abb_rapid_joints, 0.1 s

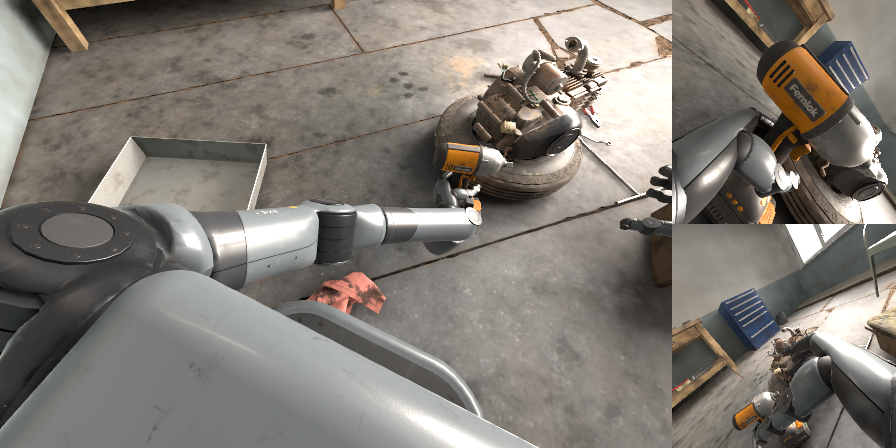R joints -23 78 -2 122 20 4 122, 540 -289 410, 38 86 -33, 92 -38 9, 96, tips 17 -13 122, 29 106 123, 6 107 125, -18 107 121. L joints 51 -5 -63 34 132 50 21, 718 -81 150, 81 -57 -15, -56 -82 11, 38, tips 17 -20 123, 26 -76 124, 6 -72 124, -16 -80 121. Torso joints 18. Camera 111 29 756, 46 22 -86, 44 -90 0
T_ROB_R: MoveAbsJ [-23.2,78.2,-1.5,121.8,20.0,3.7,121.9], vmax, fine, tool0;
T_ROB_R: g_MoveTo 96.0;
T_ROB_R: Set_thumb [16.8,-12.7,121.9];
T_ROB_R: Set_index [29.1,106.0,123.5];
T_ROB_R: Set_middle [5.6,107.0,124.6];
T_ROB_R: Set_ring [-18.0,106.8,121.1];
T_ROB_L: MoveAbsJ [50.6,-5.3,-62.7,34.1,132.1,50.4,20.9], vmax, fine, tool0;
T_ROB_L: g_MoveTo 37.6;
T_ROB_L: Set_thumb [16.7,-19.7,123.1];
T_ROB_L: Set_index [26.2,-75.5,124.4];
T_ROB_L: Set_middle [5.6,-72.1,124.4];
T_ROB_L: Set_ring [-15.5,-80.0,121.2];
Set_torso [17.5];

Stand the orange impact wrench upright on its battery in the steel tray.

T_ROB_L: MoveAbsJ [50.6,-5.3,-62.6,34.1,132.1,50.4,20.8], vmax, fine, tool0;
T_ROB_L: g_MoveTo 34.6;
T_ROB_L: Set_thumb [16.7,-23.6,123.1];
T_ROB_L: Set_index [26.2,-76.8,124.4];
T_ROB_L: Set_middle [5.6,-72.4,124.6];
T_ROB_L: Set_ring [-15.5,-79.6,121.1];
